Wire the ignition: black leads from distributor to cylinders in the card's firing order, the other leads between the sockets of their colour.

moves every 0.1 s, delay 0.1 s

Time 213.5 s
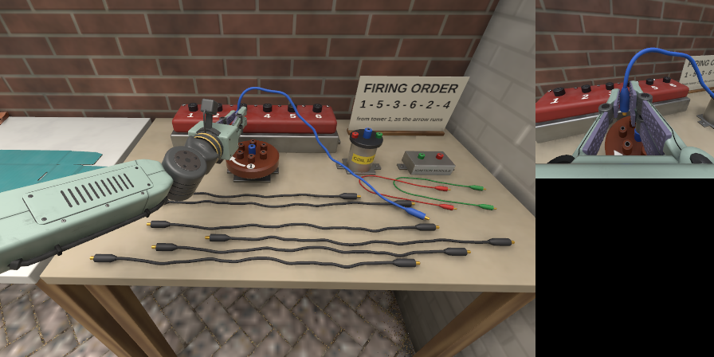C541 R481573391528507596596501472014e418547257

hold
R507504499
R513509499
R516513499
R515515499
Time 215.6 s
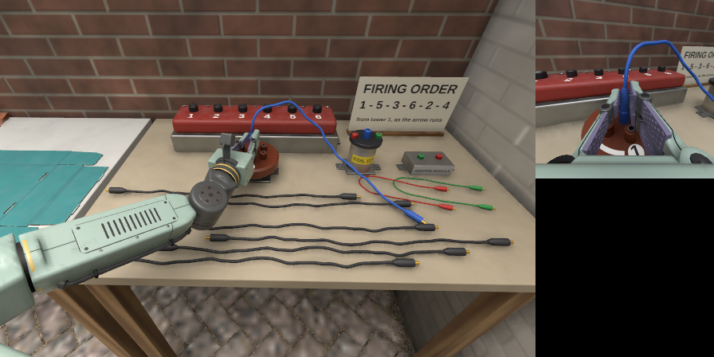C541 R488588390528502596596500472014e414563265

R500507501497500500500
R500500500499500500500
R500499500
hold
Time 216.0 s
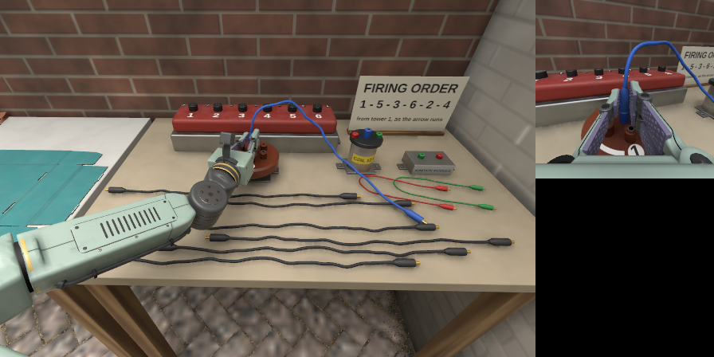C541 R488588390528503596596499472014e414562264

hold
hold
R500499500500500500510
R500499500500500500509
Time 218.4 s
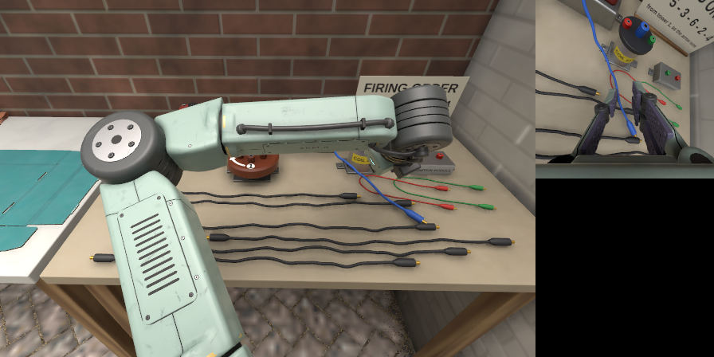C541 R564586360523578558587457523024e457551318

R543507479465488503500e564498522
R536510485465488504500
R529514490466488505500
R518515495473490505500e537509508
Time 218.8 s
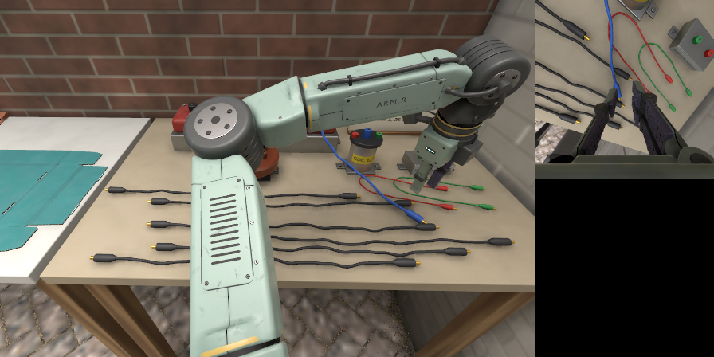C541 R581590351512598515582482554024e485551329

R509512499481492504500e523504503
R502506501491495502500
hold
hold
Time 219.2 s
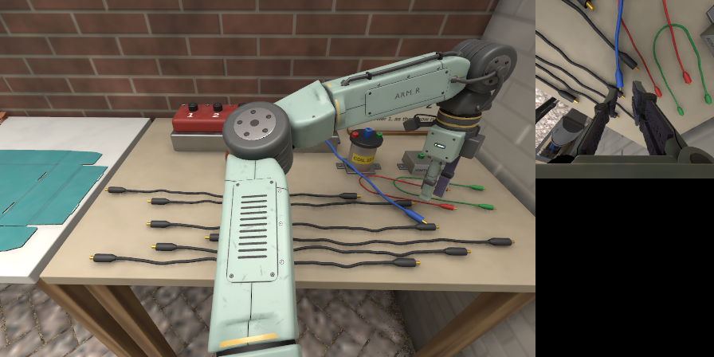C541 R585594351506599492577500564024e496554331

R500500500
R500502500
R495510499501498501500
R490520498503496503500
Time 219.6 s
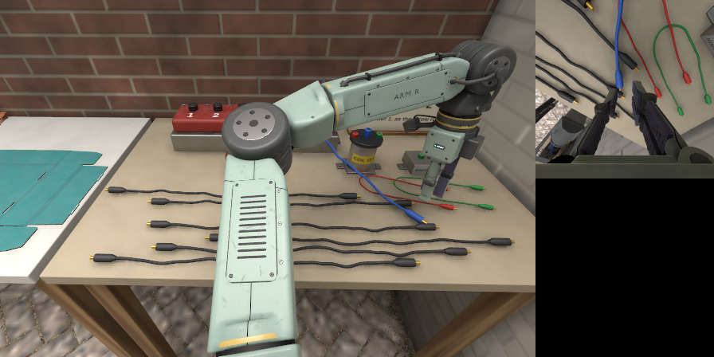C541 R585595351507600493576500565024e496554331

R490526498504495504500
R493527499504495503500e494504501
R496523499e495504501
R498518499
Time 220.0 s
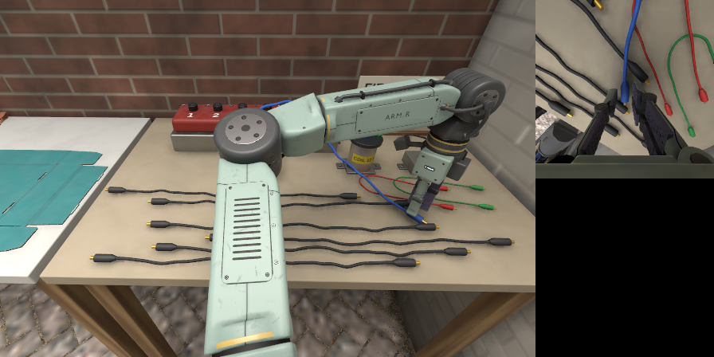C541 R581606350502600498572500570024e493556332

R499514499
R500510500
hold
hold
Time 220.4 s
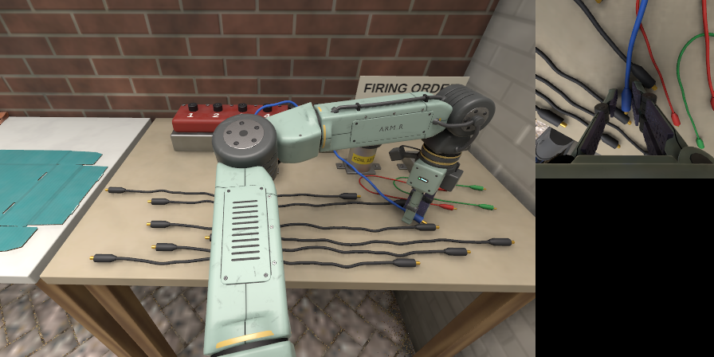C541 R581611350502600498572499570023e491559332

R500502500500500501477
hold
hold
hold
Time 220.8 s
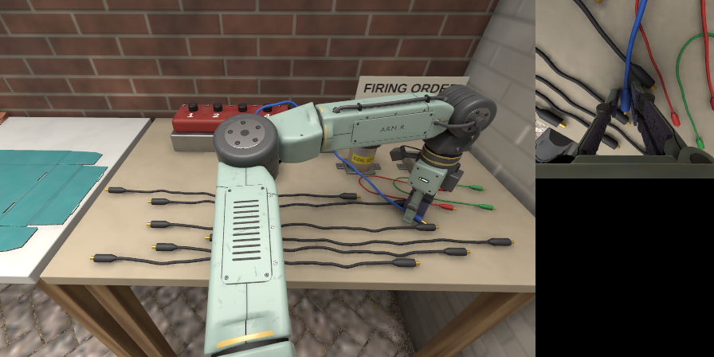C541 R581611350502600499572500570016e492559332

hold
hold
hold
hold
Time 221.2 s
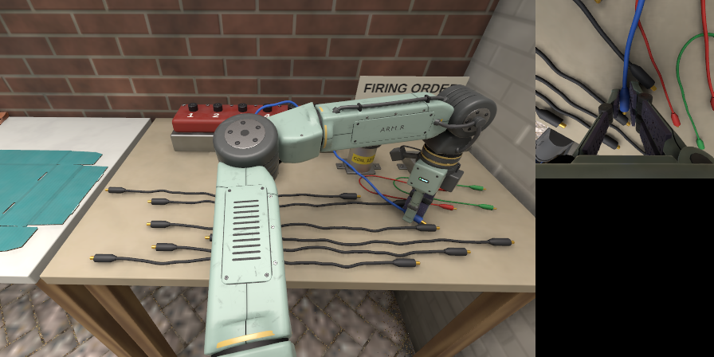C541 R581611350502600499572500570014e492559332

hold
hold
R500490500503502500500
R500477500507505500500
R500463503517510501500e498470490
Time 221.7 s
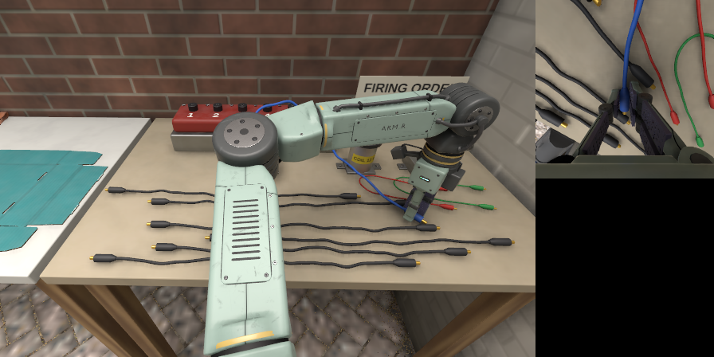C541 R581608350502600502573497568014e492558332

R500458507525514503500e496464487
R498456511530516505500e496474490
R495458514530515506500e494482492
R491461518530514508500e493488494
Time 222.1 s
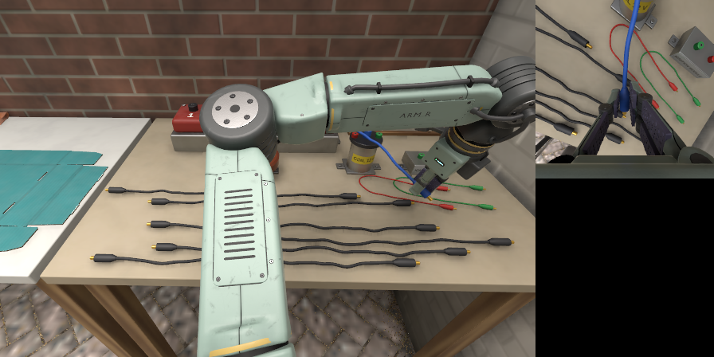C541 R580591353501593537586480547014e490546328

R489462522531513509500e491488493
R486464527532511511500e489493495
R483466531531509513500e487499497
R480469536531508514500e484504498
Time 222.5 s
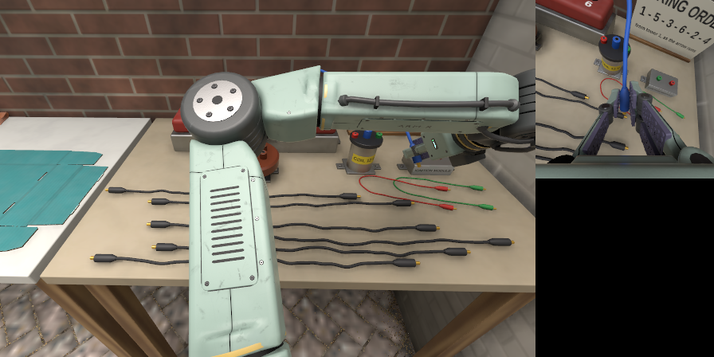C541 R575575363499567574595478521014e486542325

R478475541531505514500e482508500
R479484548532501515500e487514504
R483494550531498514500e495515506
R490506543522498511500e502511505
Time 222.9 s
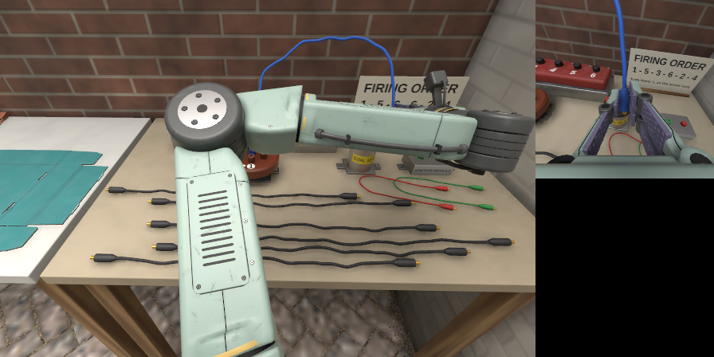C541 R566565381493527596599493509014e480545325

R495513534513498507500
R497512524
R499509515
R499505507500500500500
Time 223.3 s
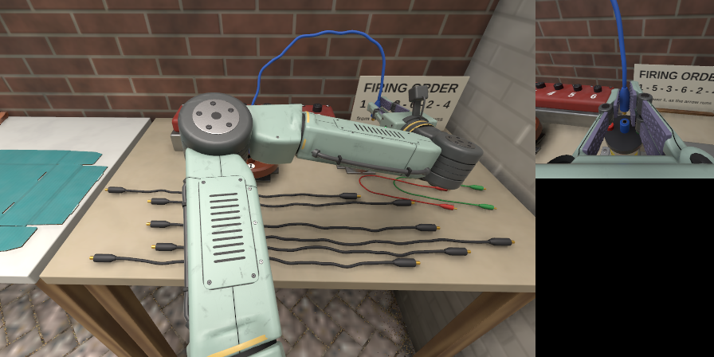C541 R564569394489510599599500511014e481549327

hold
hold
hold
hold
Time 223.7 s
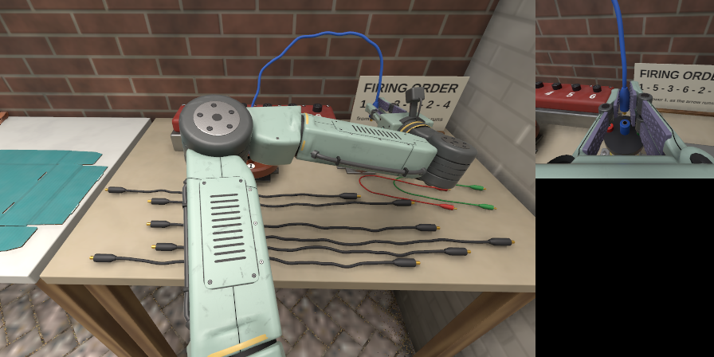C541 R564570395489510599599500511014e481550328

hold
hold
hold
R500508501
R501516501
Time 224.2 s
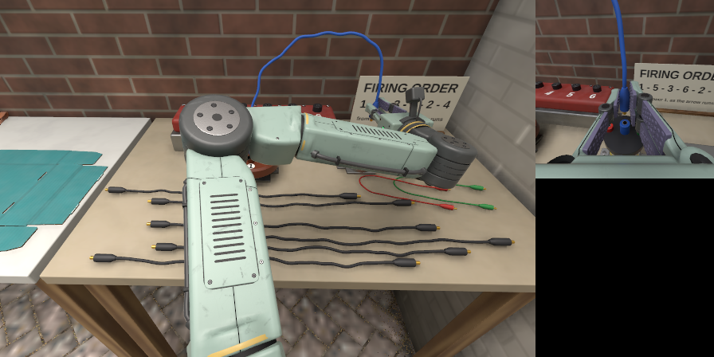C541 R564570395489510599599500511014e481550328

R501516501
R500511500
R499510500
R499512500499499500500
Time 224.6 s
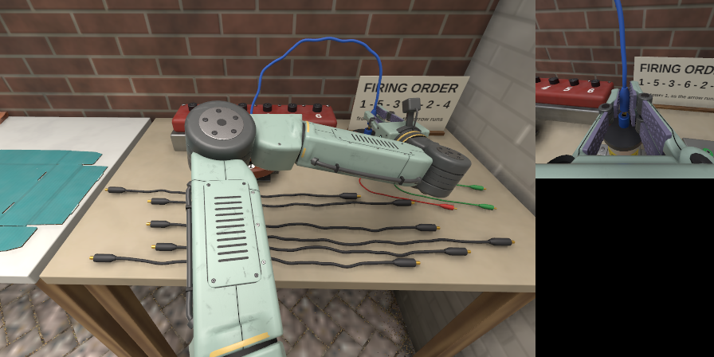C541 R564575396489510599599500511014e482553329

R500516501497500500500
R500519501495500500500
R500518501
R500515501
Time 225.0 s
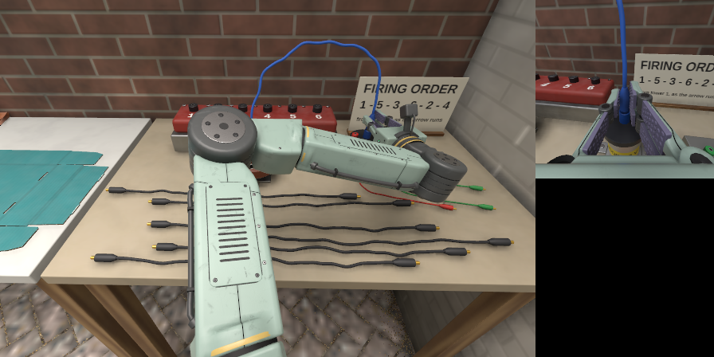C541 R564578396489510599599499511014e483555330

R500506500498500501500
R500499500500500501500
R500497500
hold
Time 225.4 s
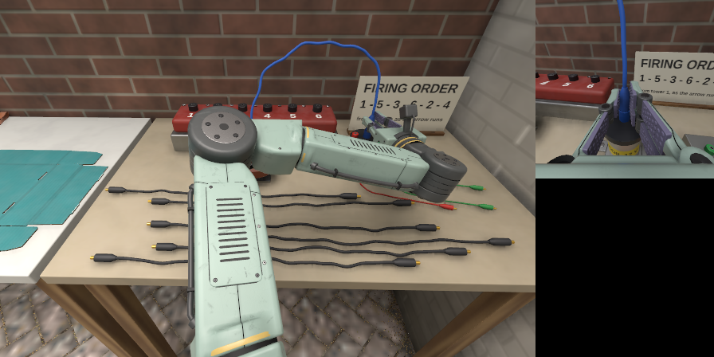C541 R564578396489510599599500511014e482555330

hold
R500497499501500500510
R500497499501500500509
hold
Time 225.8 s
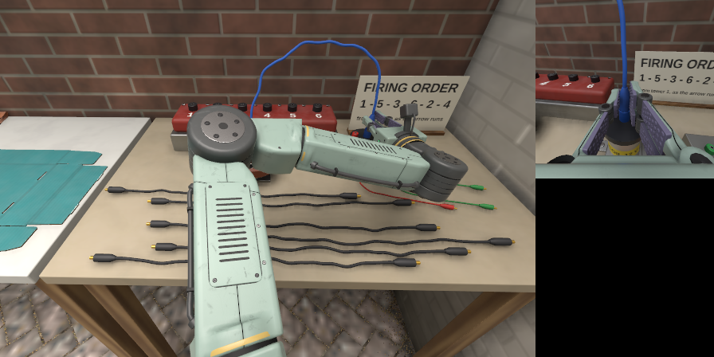C541 R564578396489511599599500511015e482554329

R500501500
hold
hold
R501499493
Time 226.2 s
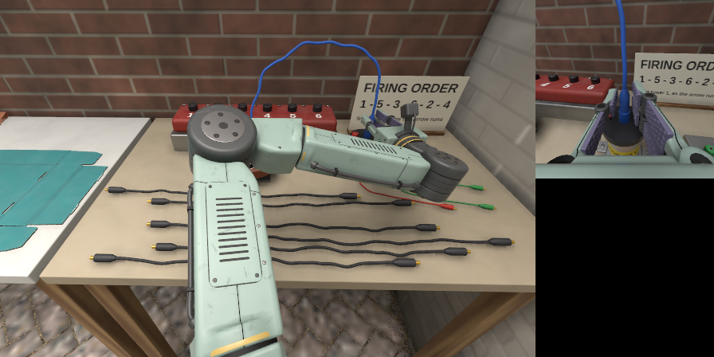C541 R564578396489510599599500511024e482554329

R502497481
R501495474500507500500e486489493
R496495477501520501500e454498486
R490494481502530502500e427511477
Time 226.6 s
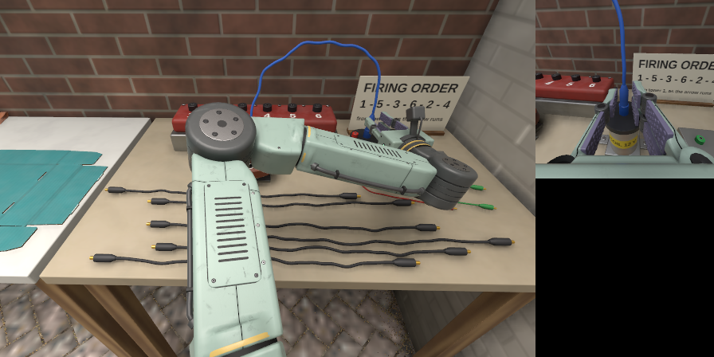C541 R565577389493510599600500507024e480552328

R485495483502533503500
R483495483502532504500
R481495484503530504500
R480495484503528504500
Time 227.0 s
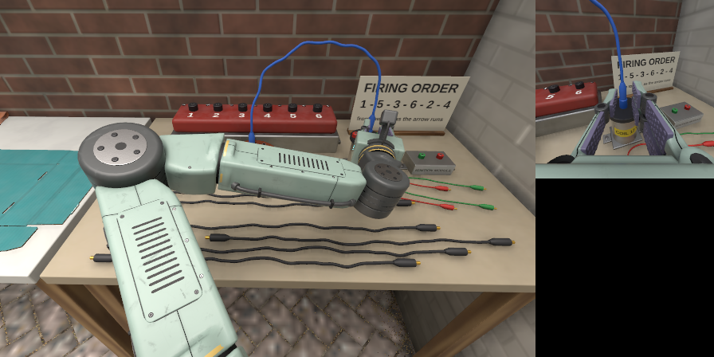C541 R559575381535508593594505465024e449555315

R478495483503526504500
R478494482503525505500
R476494481503525505500
R475492480503525504500
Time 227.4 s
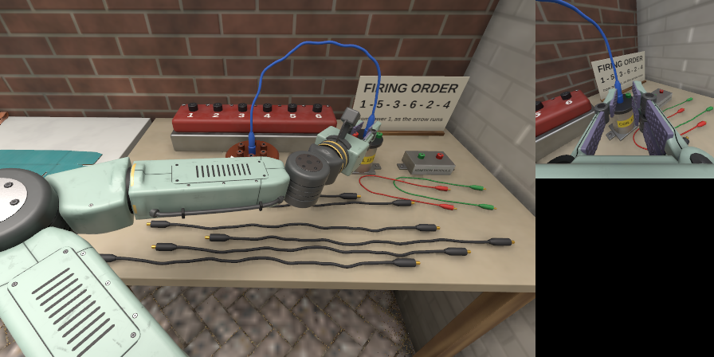C541 R551572374566508575574512434024e428557293

R472492479502525504500
R470492477500526503500
R467492475498526501500
R464492474495527497500
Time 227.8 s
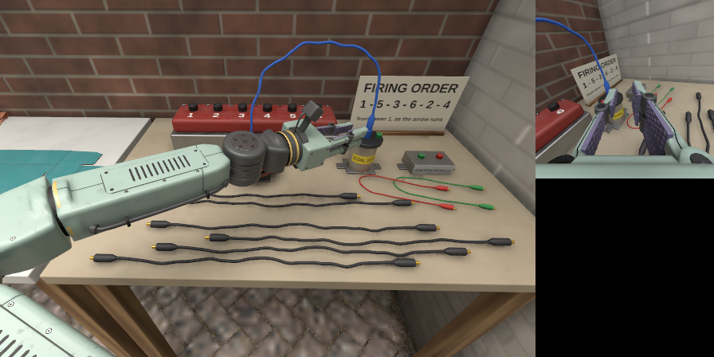C541 R540569365587511547545517412023e419557276

R460492473491527494500
R454492472488528490500
R448492471486528484500
R442495473488526482500e495542502
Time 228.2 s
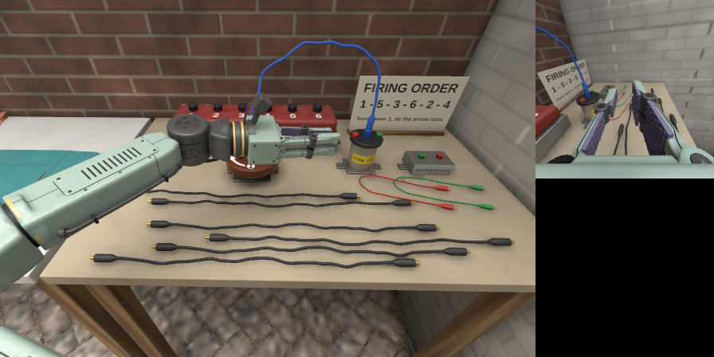C541 R524566354599506511510505401023e415565270

R438498478494523483500e497537501
R439499484505518492500e500521504
R441500490517514505500e503499509
R448500495526509516500e504479509
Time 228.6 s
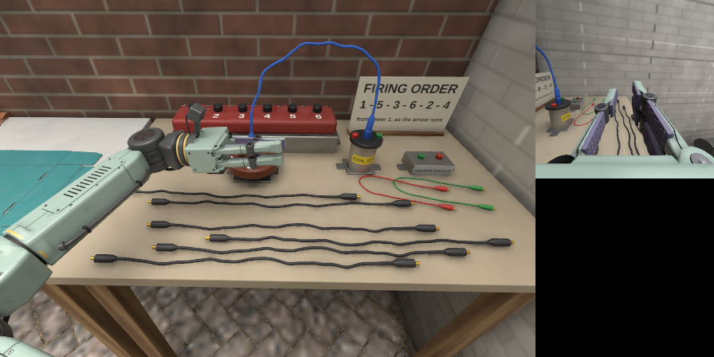C541 R499564344597486479479498402023e414579270

R453500499529505521500e504469505
R457502502529502524500e504464500
R460504504527500526500
R461504505526499528500
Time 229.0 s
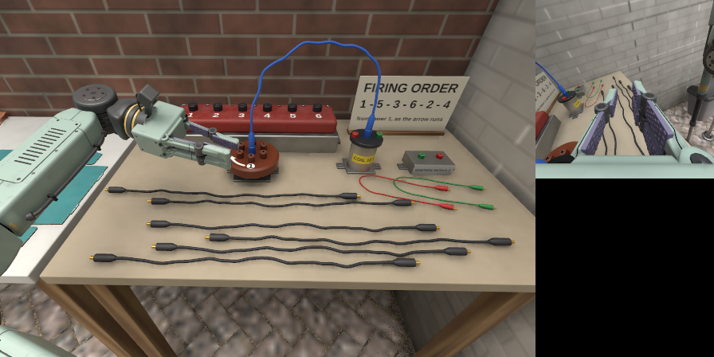C541 R479565343594522473467527410024e415568271

R460505507525497529500
R459507509524496529500e503468478
R459509511522495529500e504469475
R455512514521493531500
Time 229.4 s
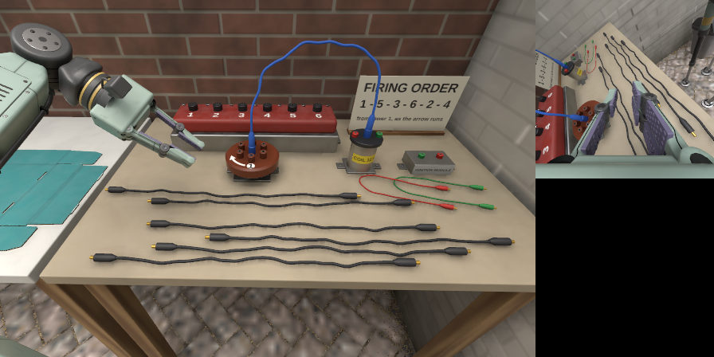C541 R462567346576564492456543421024e416555265

R452515516519491531500
R449517520517490531500e500492478
R446520523515487532500e497502486
R444523526511484531500e498503493
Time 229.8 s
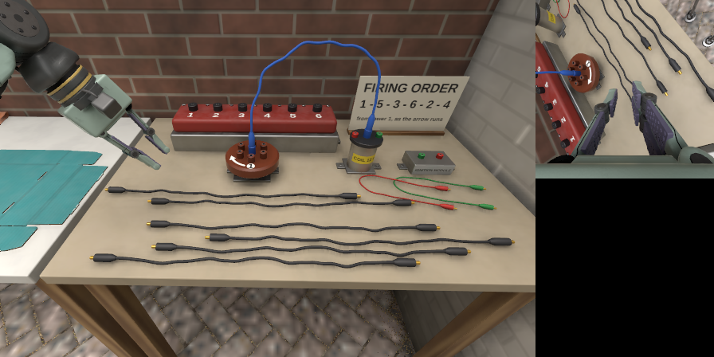C541 R442573353540589521446541427023e417547255

R444525528507482528500e499503503
R445527528501478524500e502501518
R449529527494474519500e505503535
R458527522488472510500e510501548
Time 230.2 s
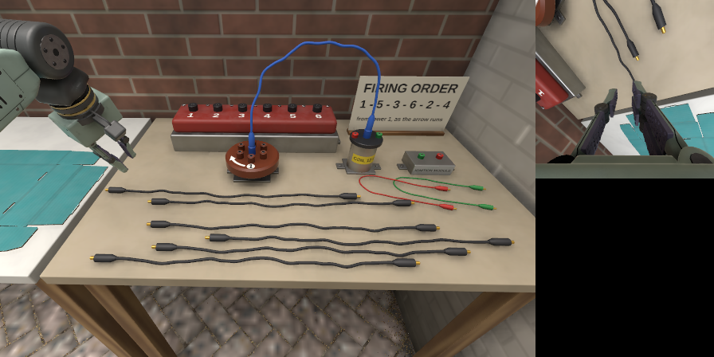C541 R418583364495594533451527417023e417549256

R469523517484471500500e515501556
R480518510484473493500
R490513506488479491500
R496508503493487493500
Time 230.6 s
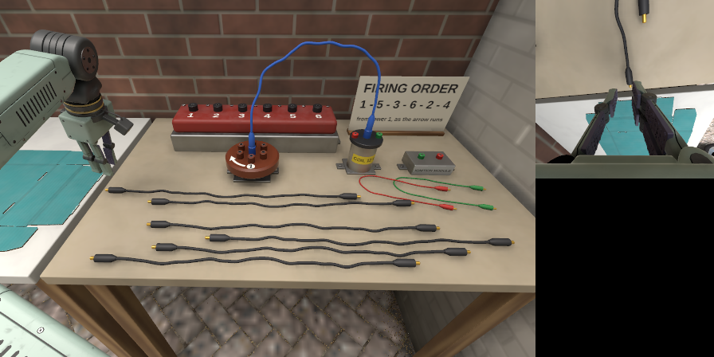C541 R404593371483598508486506401023e422550278

R499503501497494497500
hold
hold
R503510498500501499500
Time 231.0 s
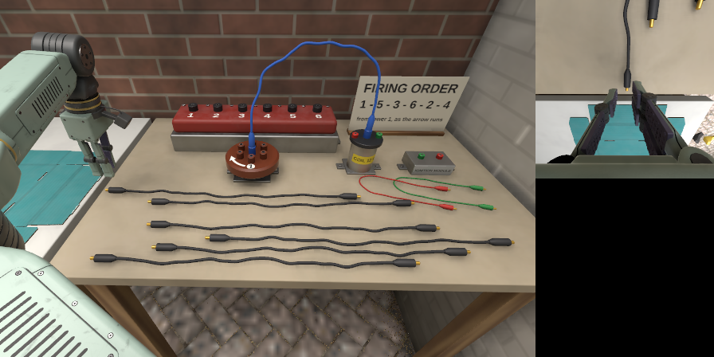C541 R403595372490599500499500400024e425552284

R505521496
R505527496500501499500
R504525497500501499500
R502522498
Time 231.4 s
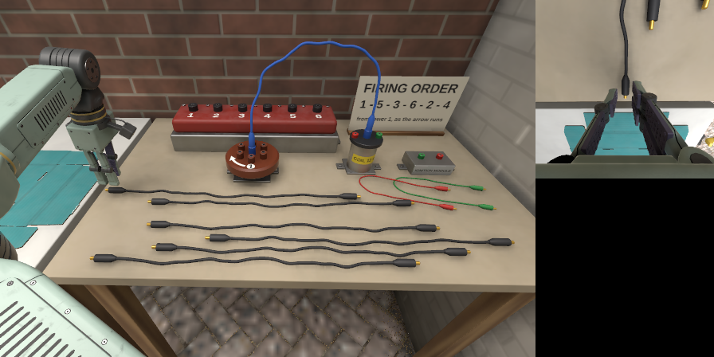C541 R405600371490600500498500400024e423555282

R501519499
R500514500
R500509500
R500505500
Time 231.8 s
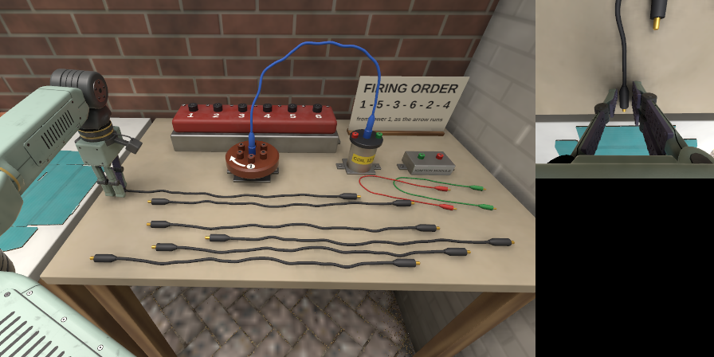C541 R405609370491600500497500400023e421558281

hold
R500502500500500500477
hold
R500502501
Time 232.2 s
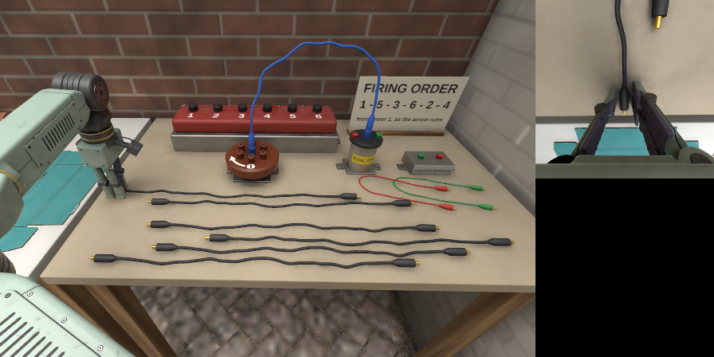C541 R405611370491600500497500400022e421559281

hold
hold
hold
hold
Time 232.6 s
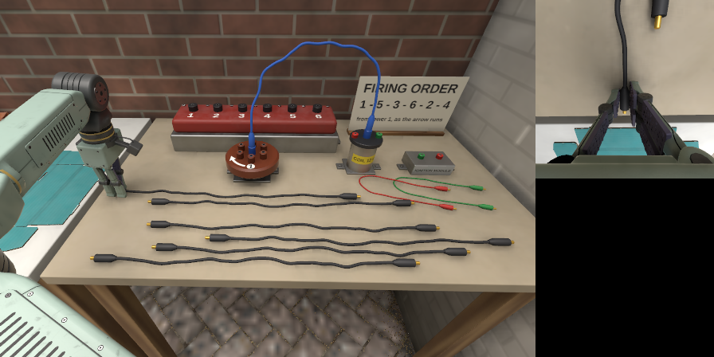C541 R405611370491600500497500400015e421559281

hold
hold
hold
R500493499502504500500
R500483496504509500500
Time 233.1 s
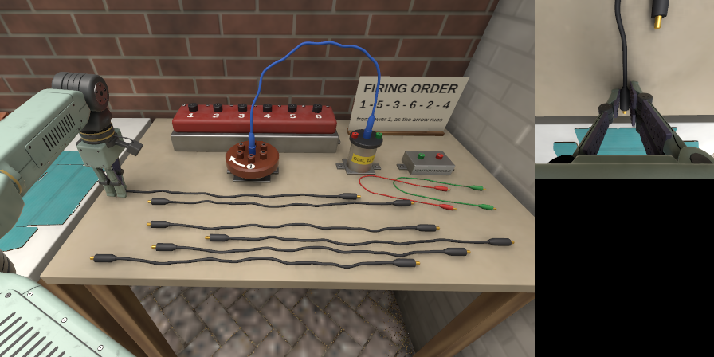C541 R405611370491600500497500400015e421559281

R500474489508518498500
R501471483512526495500
R503470477514529489500
R506469473514528483500
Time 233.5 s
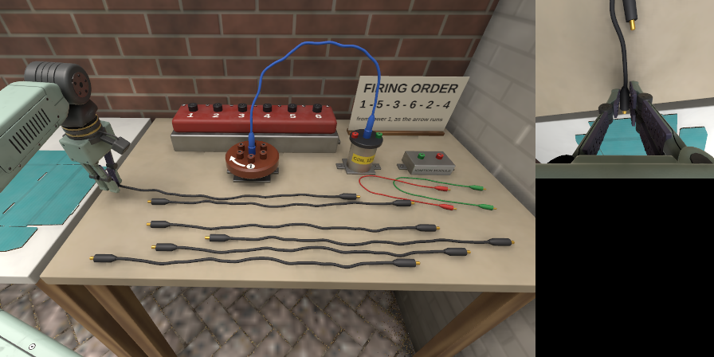C541 R406602366495599513473511404015e417557270

R511470471510524477500
R517471470506521473500
R525471473502518469500
R531472477498515466500e500511509
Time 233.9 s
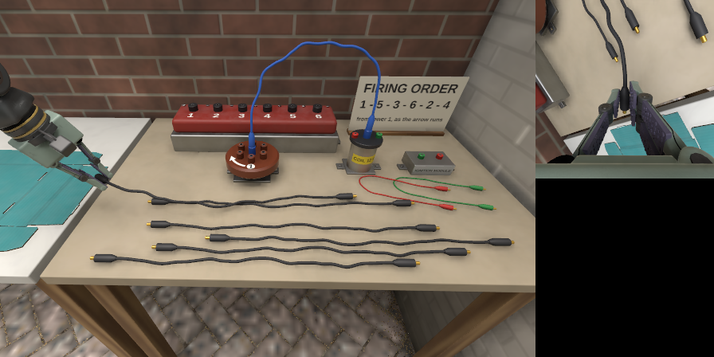C541 R410589354531592525449538422014e413564257

R537473487494509465500e501505518
R539474497490504465500e502510523
R540477509488499466500e502517526
R541480520487495467500e502521523
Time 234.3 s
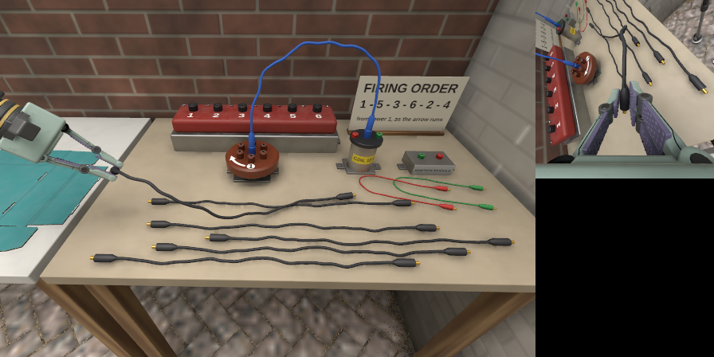C541 R425577348573567513463555426014e413568262

R542482531487490468500
R541484541488485470500
R537488548490480474500
R534490553492476479500e498521495
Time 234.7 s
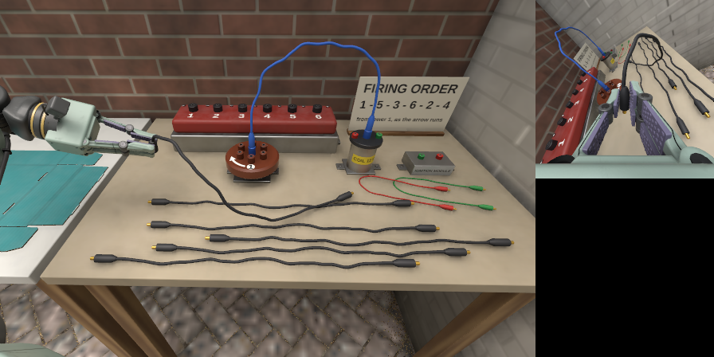C541 R442570360594531515497551414015e414578270

R529494555494473484500
R525497556495470488500
R519499556495470490500
R516501556496469490500e499497497
